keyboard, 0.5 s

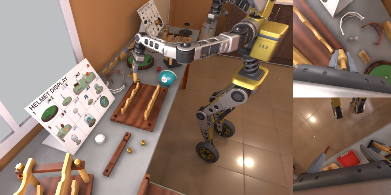R 478 534 1344, 0 100 0, -66 0 -75, 110. L -78 641 967, -25 97 -8, -32 0 95, 23. Base. Camera 785, 0 67 74, 100 0 0

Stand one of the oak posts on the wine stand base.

L> f17 s1 x23
